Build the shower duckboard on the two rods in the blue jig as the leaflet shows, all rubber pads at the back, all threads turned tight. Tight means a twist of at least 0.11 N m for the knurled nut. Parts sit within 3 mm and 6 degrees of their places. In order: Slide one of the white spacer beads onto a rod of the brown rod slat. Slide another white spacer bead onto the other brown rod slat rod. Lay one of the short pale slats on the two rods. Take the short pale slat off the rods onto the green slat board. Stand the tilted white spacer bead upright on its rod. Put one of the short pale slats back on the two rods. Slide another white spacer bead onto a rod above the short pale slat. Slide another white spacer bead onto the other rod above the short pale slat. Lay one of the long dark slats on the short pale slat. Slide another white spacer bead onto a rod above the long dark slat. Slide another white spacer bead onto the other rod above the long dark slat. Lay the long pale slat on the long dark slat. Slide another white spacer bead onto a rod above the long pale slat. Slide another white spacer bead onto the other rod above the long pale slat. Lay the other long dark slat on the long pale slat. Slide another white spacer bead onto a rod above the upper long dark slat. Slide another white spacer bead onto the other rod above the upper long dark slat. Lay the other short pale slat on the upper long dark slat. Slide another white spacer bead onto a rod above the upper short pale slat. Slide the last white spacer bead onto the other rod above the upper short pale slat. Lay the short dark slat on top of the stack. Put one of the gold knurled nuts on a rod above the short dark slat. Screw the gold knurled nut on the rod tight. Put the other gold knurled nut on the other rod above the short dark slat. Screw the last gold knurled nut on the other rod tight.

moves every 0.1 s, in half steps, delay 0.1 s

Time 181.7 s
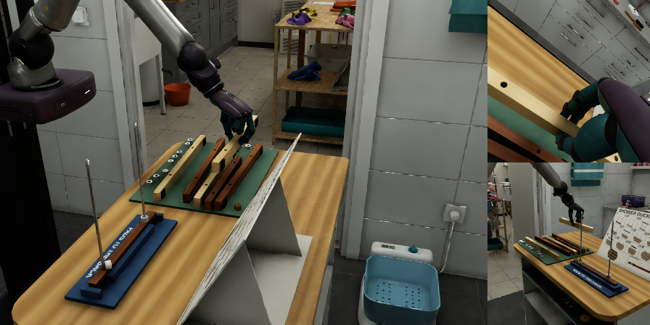C526 R493628551499600500596501472013t515533624i523561625m506561625r490543555l478541551e406512577

R428426416e425462466
R427430414e426466468
R427434414e429472471
R425436413e433476474
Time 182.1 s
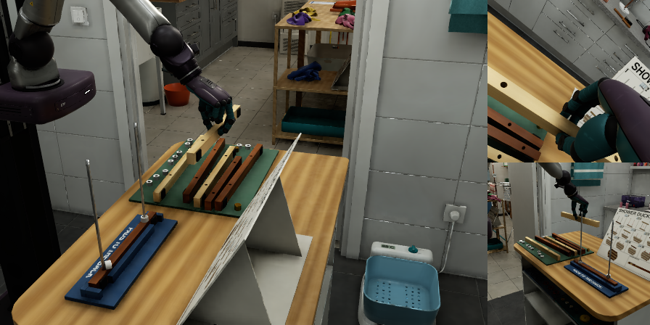C526 R481615535499600500596501472013t515533624i523561625m506561625r490543555l478541551e392506571

R424440411e437480479
R422444410t500514496i499493498e443486479
R423448407e450490480
R421450408e456492480
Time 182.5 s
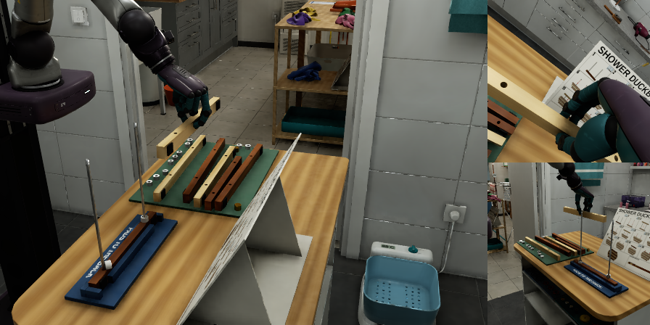C526 R467605519499600500596501472013t515533624i523561625m506561625r490543555l478541551e381502567

R420452406e461496480
R421454408e467500480
R420454406
R421454408
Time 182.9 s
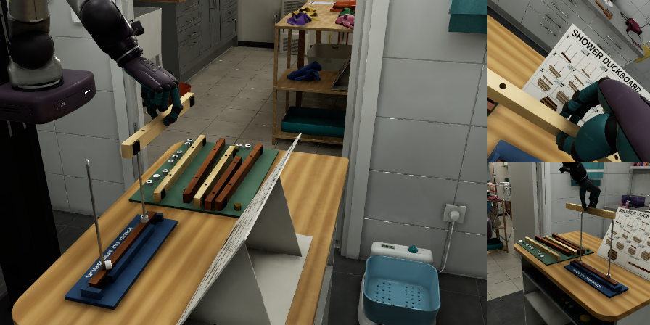C526 R451595499499600500596501472013t514533624i523561625m506561625r490543555l478541551e375502564

R421456408
R428466416
R437478428
R457496452
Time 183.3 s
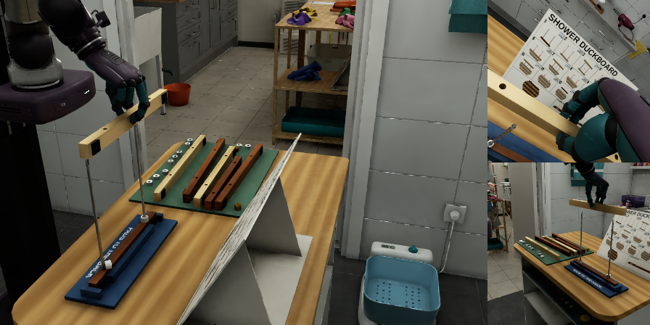C526 R440589485499600500596501472013t514533624i523561625m506561625r490543555l478541551e371503558

R475510473
R490514491
hold
hold
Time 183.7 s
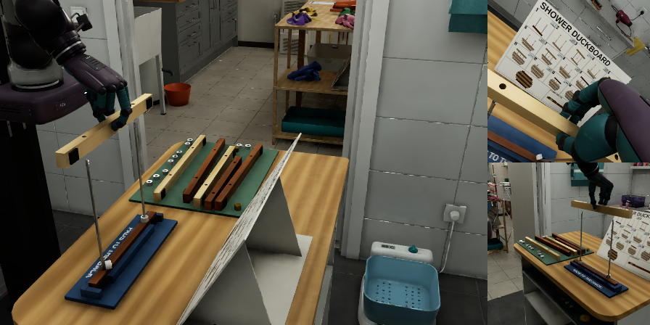C526 R435591480498600500596501472013t514533624i523561625m506561625r490543555l478541551e370505556

R497498503
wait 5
R498498505
hold
hold
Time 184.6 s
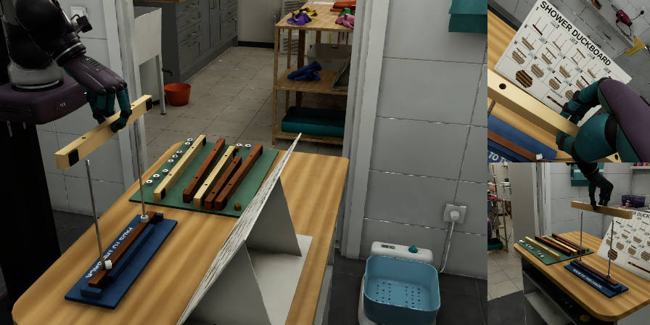C526 R435591480498600500596502472013t514533624i523561625m506561625r490543555l478541551e370504556

hold
R499504503503500497500
R497512503502500495500
R497516503502500495500
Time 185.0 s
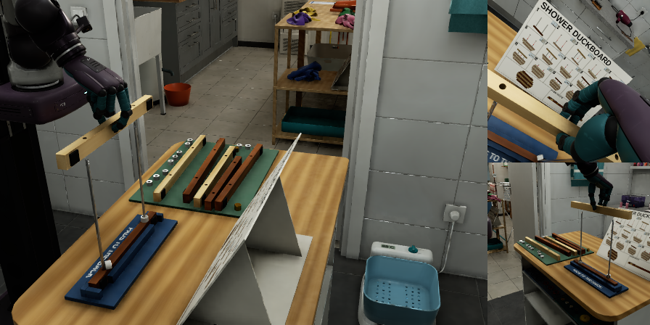C526 R435592480500600501596500472013t514533624i523561625m506561625r490543555l478541551e370505555

R496514501
R499514503m500494498
R499514503
R497514503
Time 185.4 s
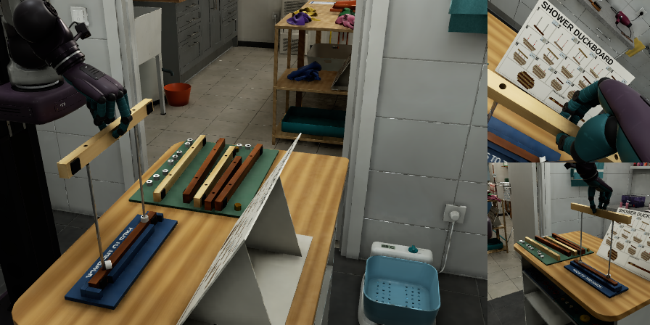C526 R435596480501600502596499472013t514533624i523561625m506561625r490543555l478541551e370506554

R497510503
R497506503
R499502503
hold
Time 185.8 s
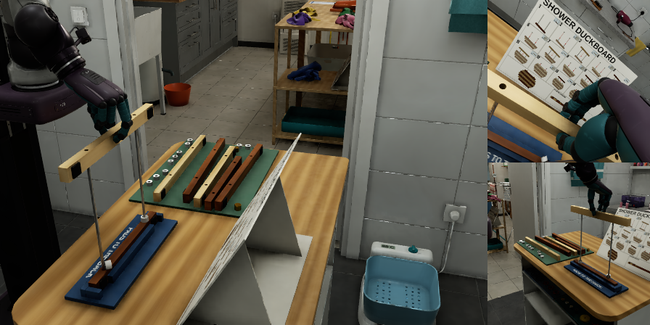C526 R435597480501600501596499472013t514533624i523561625m506561625r490543555l478541551e370506553

hold
hold
R498510501
R499524503
R497550503
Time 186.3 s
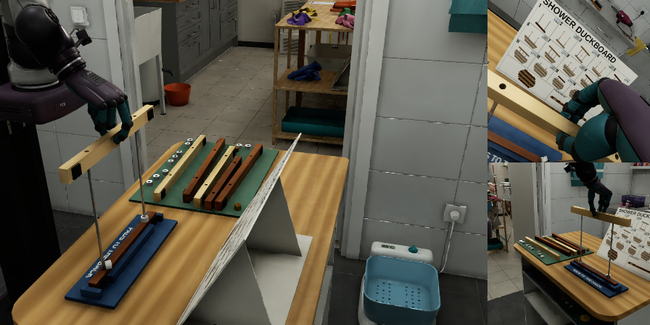C526 R435599480501600501596499472013t514533624i523561625m506561625r490543555l478541551e370506552

R497570503
R497584503
R499588503
R499590503
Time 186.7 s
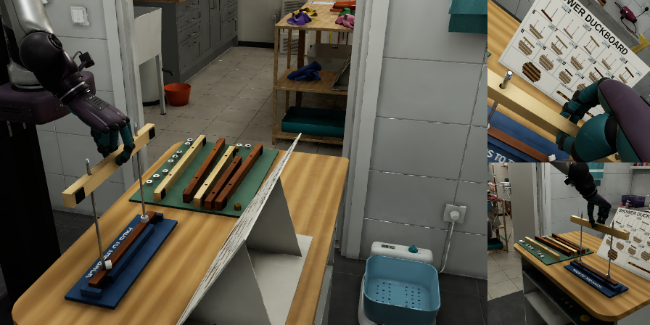C526 R435613480501600502596500472013t514533624i523561625m506561625r490543555l478541551e370511546

R499590503
R499590503
R499590503
R497590503
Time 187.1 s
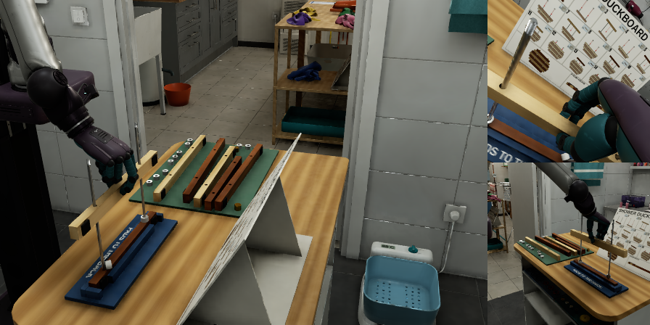C526 R435633480501600502596500472013t514533624i523561625m506561625r490543555l478541551e370519536

R499590503
R499588503
R499582503
R499566503e498546465
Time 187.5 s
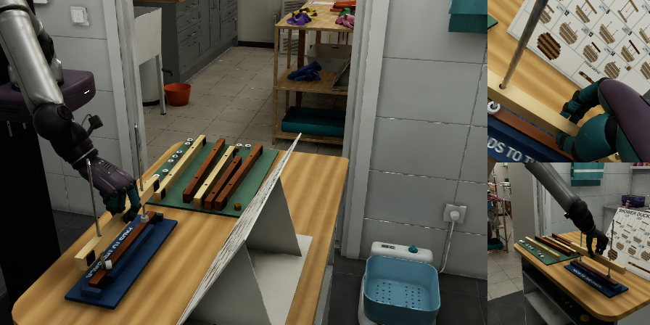C526 R435647480501600502596500472013t514533624i523561625m506561625r490543555l478541551e369529527

R497546503
R499522503
R499508503
hold
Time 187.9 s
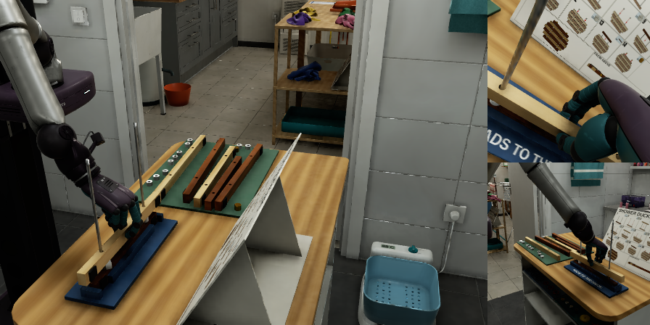C526 R435653480501600501596499472013t514533624i523561625m506561625r490543555l478541551e368533524

hold
Rt501511497i500495498m500495498
Rt500504499i500498499m500498499
Rt500499500i500501500m500501500
Rt500497500i499503500m500503500
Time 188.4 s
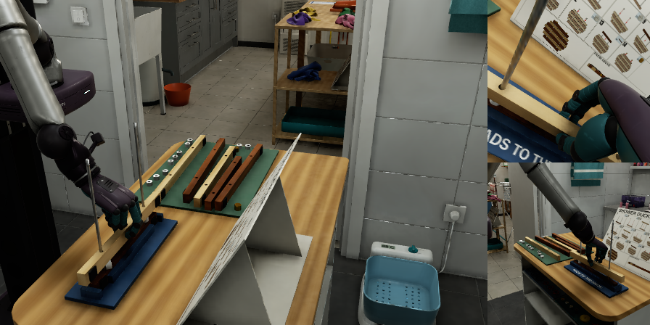C526 R435653480501600501596499472016t514531624i524562625m506562625r490543555l478541551e368533523

Rt500495500i500505500m500505500
hold
Ri500503500m500503500r500499502l500499501
Ri500502500m500502500r500498504l500499503
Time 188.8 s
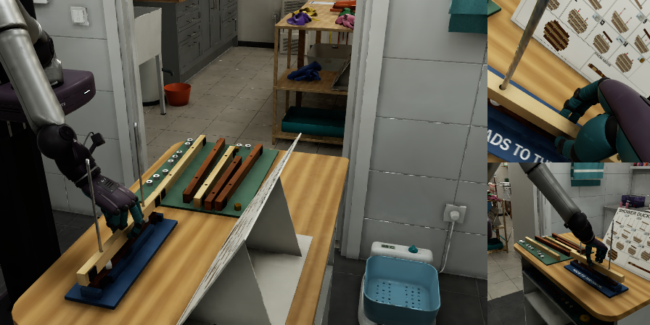C526 R435653480501600502596500472024t514527624i523566625m506566625r490543556l478541551e368533523

R499496503r500496505l501498506
R499484503r500498506
R501470504t501499500l501500503
R509448507500496500500l500500502
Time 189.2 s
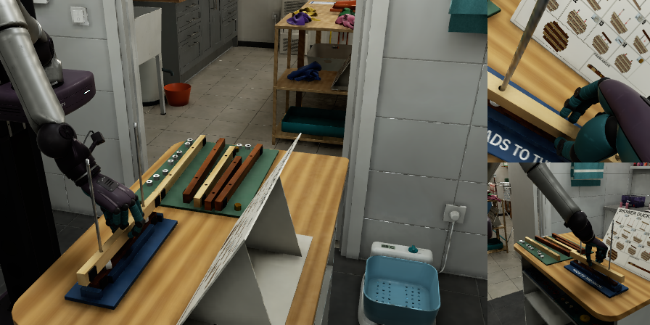C526 R436650480501600502596499472026t515526624i523568625m506568625r490540563l479540557e369532525

R525434514500490500500r500500502l500500502
R552434530502478499500r500500502
R581442545502468499500r500500502l500500502
R599452553503460501500r500500502
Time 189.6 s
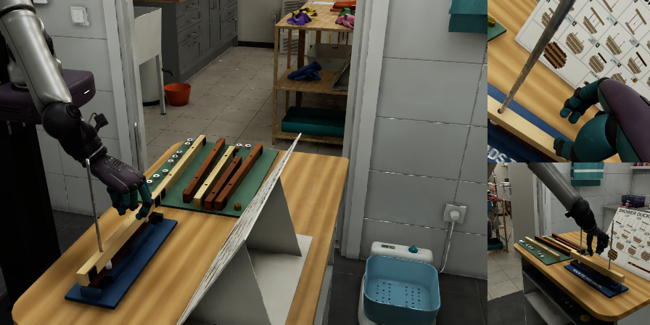C526 R444640485501600502599499484027t515526624i523568625m506568625r490540565l478539559e374526530

R606454556504458500500
R609456558504456500500
R607456558504456500500
R605460563503456501500
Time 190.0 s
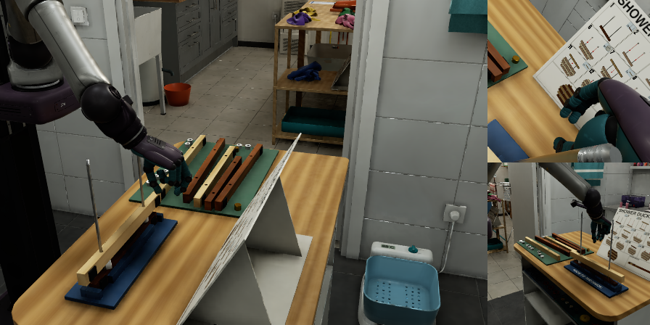C526 R464632495499600505599500511027t515526624i523568625m506568625r490540566l478539560e386527534

R602462569502456499500
R595472582502458499500
R584484595502460499500
R568496609503464501500
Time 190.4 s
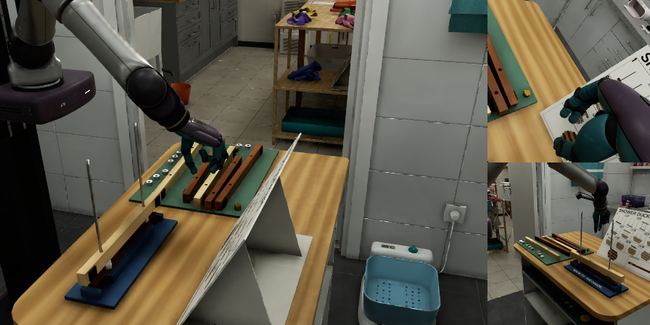C526 R481627509498600506593500537027t515526624i523568625m506568625r490540566l478539560e397531537

R554508616503468501500e545506530
R537518623503474501500
R527524624502476499500
R521528626502478499500
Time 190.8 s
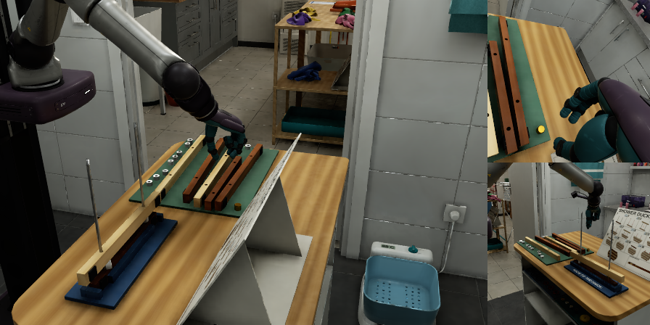C526 R490630531496600506584500554027t515526624i523568625m506568625r490540566l478539560e404531542

R519530625502478499500
R517532626503480501500
R517530626501480502500
R517530626500480500500
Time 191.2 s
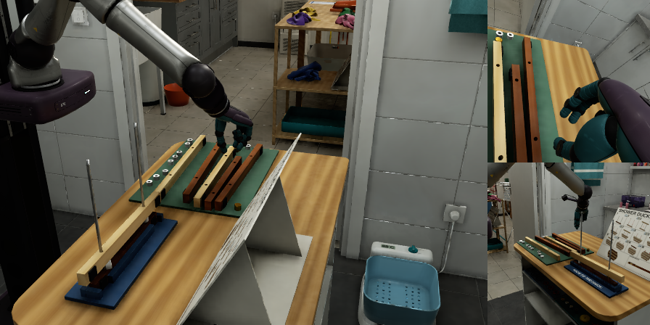C526 R493636554494600507576500564027t515526624i523568625m506568625r490540566l478539560e409532547

R517530626500478500500
R517532626502478499500
R519532625503480501500e548522544
R519532625503480501500
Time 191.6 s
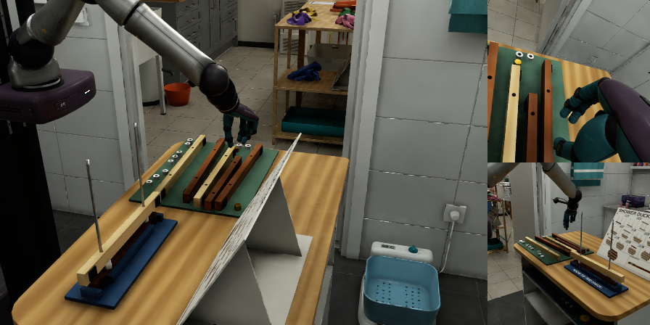C526 R497642577493600506567500574027t515526624i523568625m506568625r490540566l478539560e417535554

R519530625501480502500
R516530624500478500500
R518530623500478500500
R516530624502478499500
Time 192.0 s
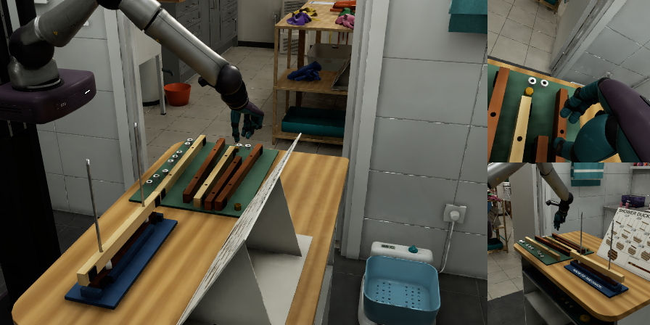C526 R500648600491599506556500583027t515526624i523568625m506568625r490540566l478539560e426540564

R517532622502480499500
R515538610500482500500
R511546592500486500500
R506544557500490500500
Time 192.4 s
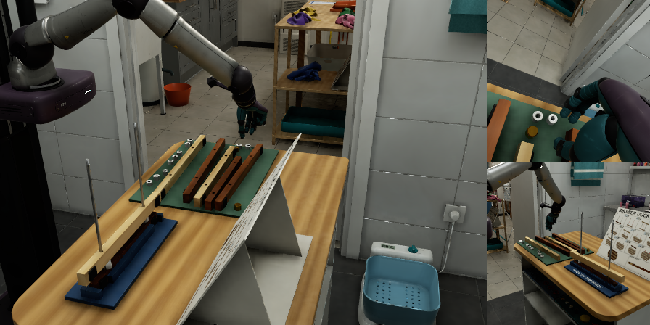C526 R504656622490599505545501589027t515526624i523568625m506568625r490540566l478539560e433548574

R502536529
R499522509
hold
R497502499
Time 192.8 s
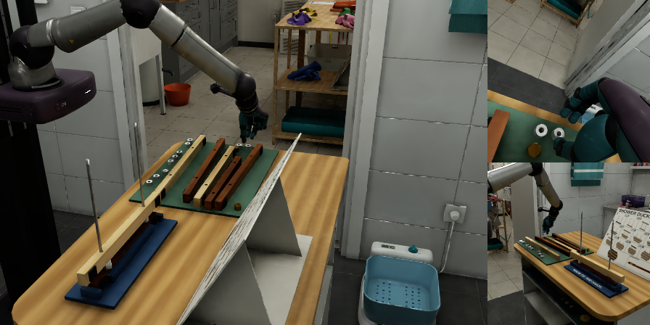C526 R504660624490599505544500590027t515526624i523568625m506568625r490540566l478539560e436552576

hold
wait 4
R499498496
hold
hold
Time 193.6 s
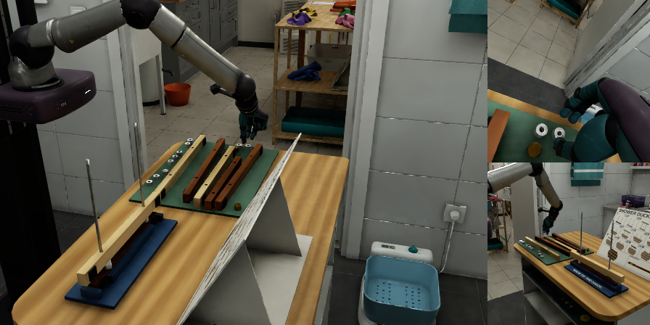C526 R504661624490599505544500590027t515526624i523568625m506568625r490540566l478539560e436552576

R497498497
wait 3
R502502499
R504508499502500499500
R504520499
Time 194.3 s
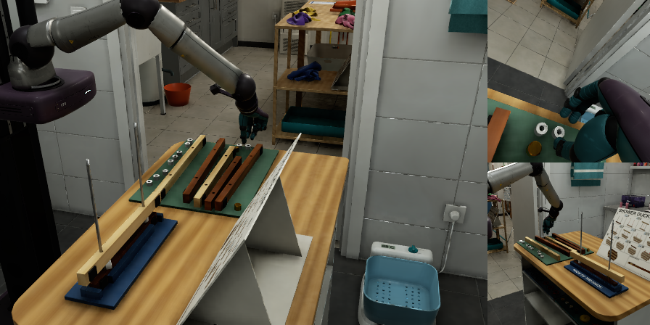C526 R505661624490599505544500590027t515526624i523568625m506568625r490540566l478539560e436553575

R502528499
R500528500
R497522499
R497512499500500500500
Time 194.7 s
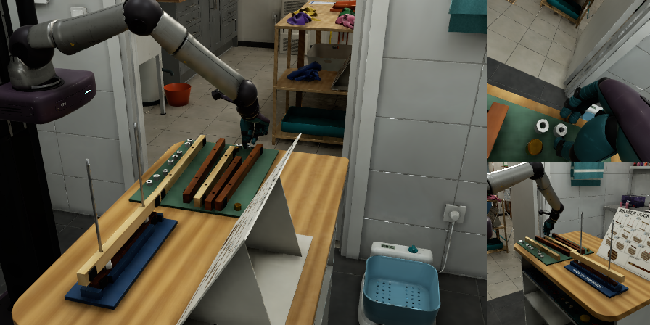C526 R505666624490599505544500590027t515526624i523568625m506568625r490540566l478539560e437558575

hold
hold
Rt500504500i500496500m500496500
hold
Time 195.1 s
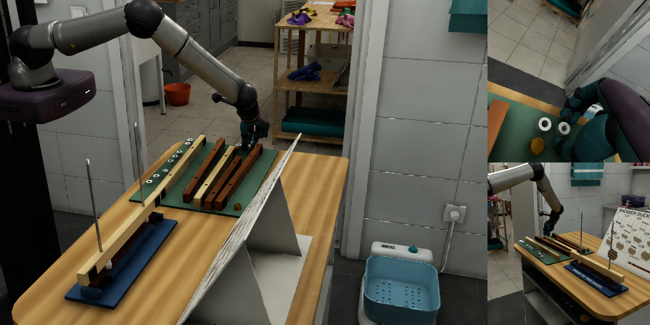C526 R505667624490599505544500590024t515528624i523566625m506567625r490540566l478539560e437558575

Ri500496500
Rt500503500i500496500m500495500
Rt500503500i500496500
Rt500503500i500496500m500495500
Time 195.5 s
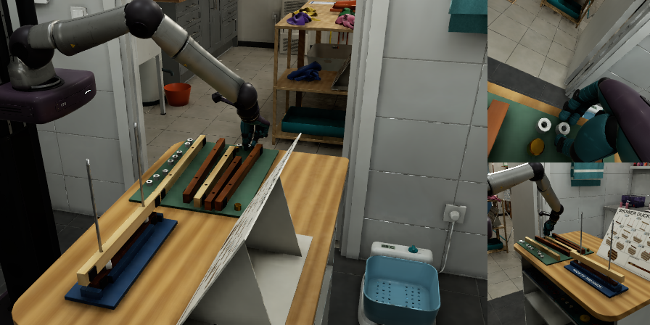C526 R505667624490599506544499590016t515532624i523561625m507564625r490540566l478539560e437558575

Rt500503500i500495500m500495500
Rt500503500m500495500
Rt500499500i501500500m500494500
Rt500502499i500499499m500498499
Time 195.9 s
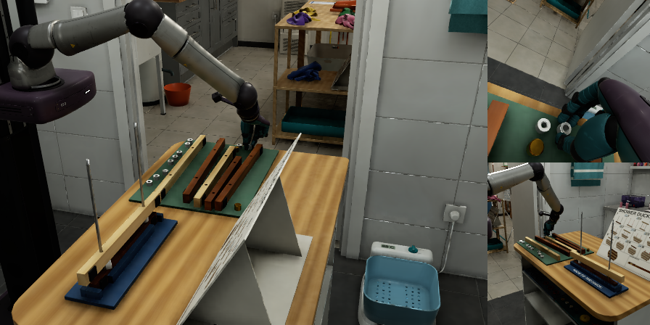C526 R505667624490599506544499590012t515533624i524558626m507561626r490540566l478539560e437558575

Rt500507498i499496499m499496498r500500498l501500499
Rt501513496i498493498m499494497r500500497l501500497
Rt501513496m499493497
Ri499493497r500500497
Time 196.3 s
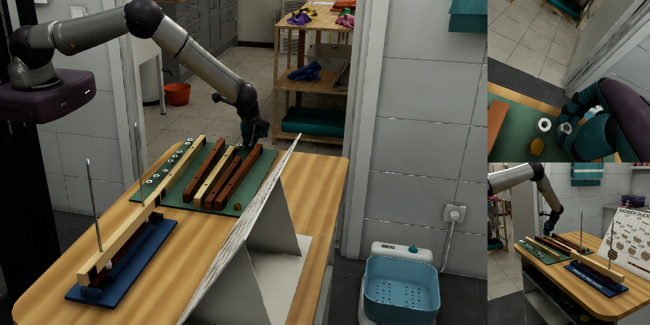C526 R505667624490599506544499590009t515535623i523557625m506560625r490540563l479539557e437558575

Rr500500497l500500498
Rl501500498
Ri499494498r500500497l501501498
Rr500500497l500501498
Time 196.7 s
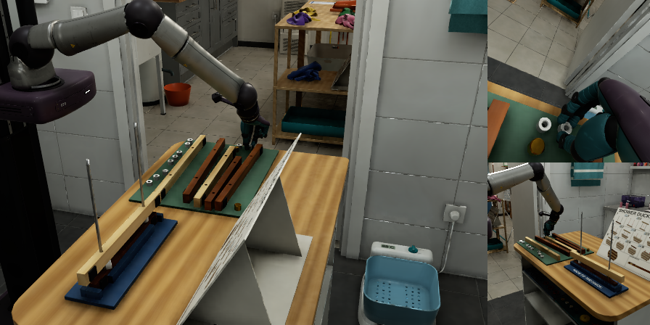C526 R505667624490599505544500590008t515535623i524557625m506560625r491540560l479540555e437558575

R497498499
R497486499r499501498l500500498
R497470499e495476508
R497442497t501507498i499495498m500497499r500501498l500501498
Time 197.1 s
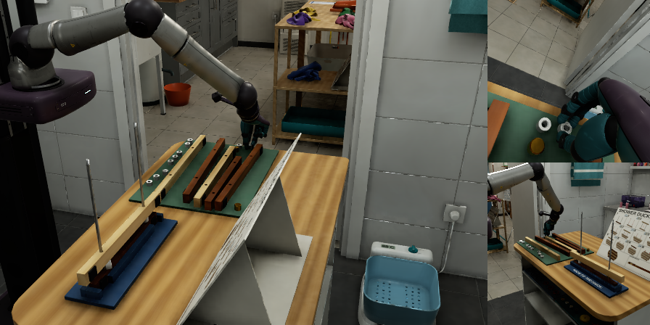C526 R505665624490599505544500590008t515535623i524557625m506560625r490540558l479540553e437556575

R495422493500502500500r500501499
R490414472500510500500
R480420446501518502500r500502499
R470434415501526502500
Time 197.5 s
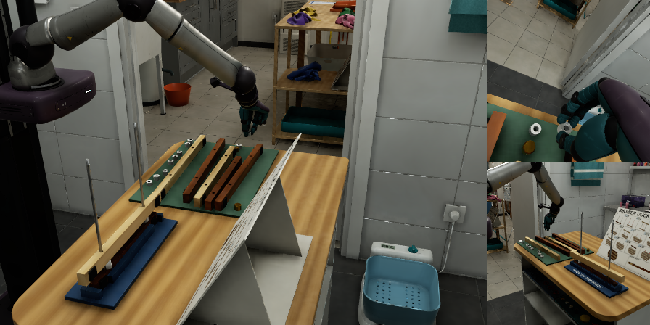C526 R503649617490599506551500586009t515535624i524557625m506560625r490542556l478541551e432544573

R464446396503532503500
R459454385503536503500
R458458381503538503500
R457458379501538504500t502509498m500496499r499501500
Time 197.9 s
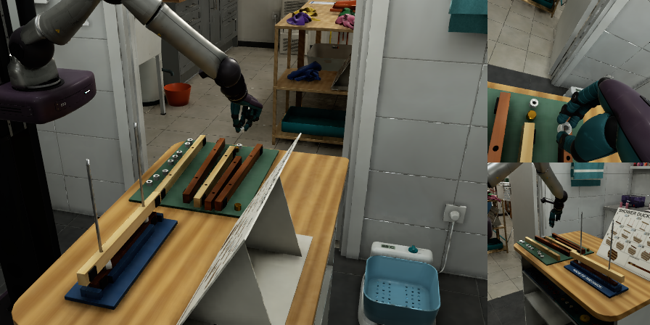C526 R497642600490599510567499574009t515535624i524557625m506560625r490543556l478541551e421533563

R458458381501538502500t502508498m500497499e435450464
R458456381501538502500m500496499e436452471
R456456382503538501500m500497499e436456472
R458456381503538503500t501508498
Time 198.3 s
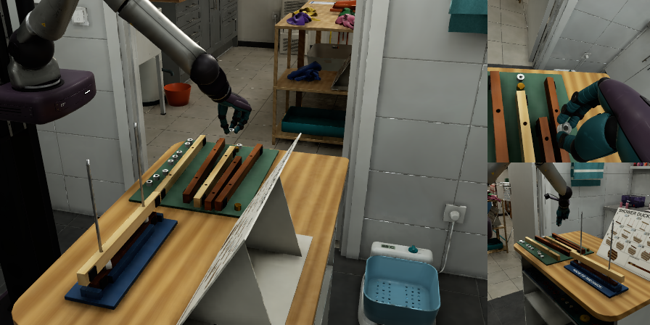C526 R490634578492599513583499556009t515534624i524557625m506560625r490543556l478541551e409524556

R458458381503538503500
R458458381503538501500
R458458381503538501500
R456458382503538501500
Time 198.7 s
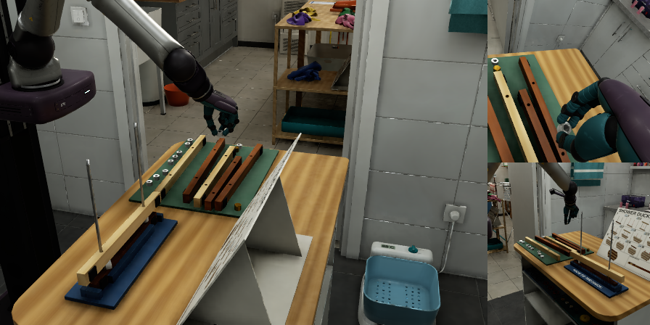C526 R482626553495598517595499531009t515534624i524557625m506560625r490543556l478541551e397518552

R457458384503538501500
R459458383503538501500
R459458383503538501500
R457456384503538501500
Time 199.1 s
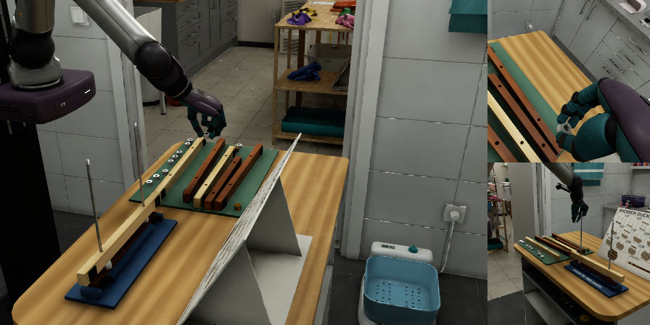C526 R475618532499598520600500508009t515534624i524557625m506560625r490543556l478541551e389514551

R452458383503538501500
R449456385502538499500
R444458389502538499500
R439458393502538499500e476488505
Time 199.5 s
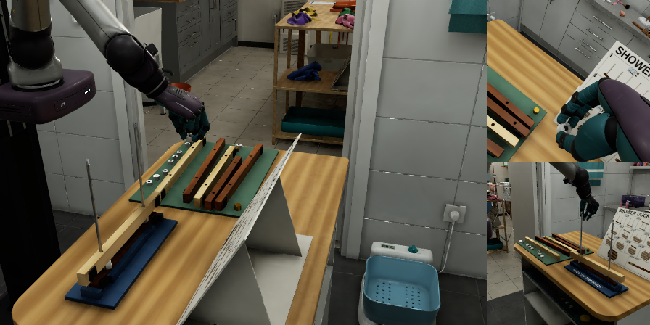C526 R467612513503598521599500487009t515534624i524557625m506560625r490543556l478541551e383511550

R433458395502538499500
R428460399502538499500
R424460400502538499500
R423458401502538499500
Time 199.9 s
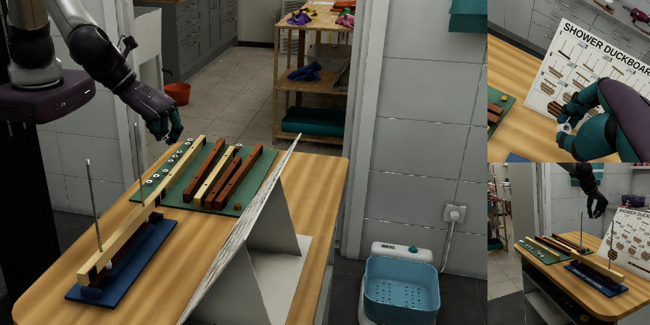C526 R455604494509597521593499463009t515534624i524557625m506560625r490543556l478541551e378509551

R421460403502538499500
R419460404502538499500
R419460404502538499500
R419458404502538499500
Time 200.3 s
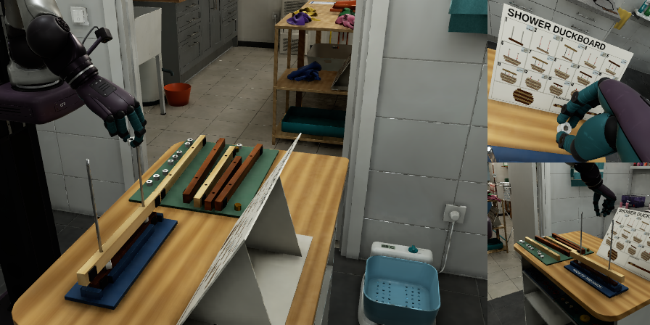C526 R441597476515597520581500442009t515534624i524557625m506560625r490543556l478541551e374509550

R420462406504538499500
R427470414501536497500
R436484426501530497500
R457500452500520500500
